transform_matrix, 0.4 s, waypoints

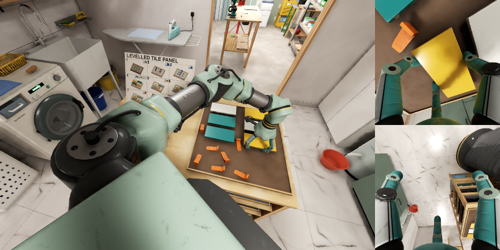R 346 -477 267, 0 0 -100, 0 100 0, 142, tips 0 -82 147, 71 41 147, -71 41 147. L 589 138 24, 0 0 -100, 82 57 0, 82, tips 0 60 146, 36 -24 146, -35 -25 146. Base. Head 50 50. Camera 76 56 641, 42 49 -77, 76 -65 0
right matrix: -1.000 0.000 -0.002 0.346 0.000 1.000 0.002 -0.477 0.002 0.002 -1.000 0.267; gripper: 0.142; thumb: 0.000 -0.082 0.147; index: 0.071 0.041 0.147; middle: -0.071 0.041 0.147
left matrix: -0.573 0.819 -0.001 0.589 0.819 0.573 0.004 0.138 0.004 0.001 -1.000 0.024; gripper: 0.082; thumb: 0.000 0.060 0.146; index: 0.036 -0.024 0.146; middle: -0.035 -0.025 0.146
base: 0.000 0.000 0.000
head: 0.865 0.870

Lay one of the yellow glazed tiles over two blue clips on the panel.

left matrix: -0.573 0.819 -0.003 0.565 0.819 0.573 0.001 0.167 0.003 -0.002 -1.000 0.067; gripper: 0.067; thumb: 0.000 0.035 0.145; index: 0.032 -0.009 0.144; middle: -0.027 -0.004 0.142
head: 0.862 0.870
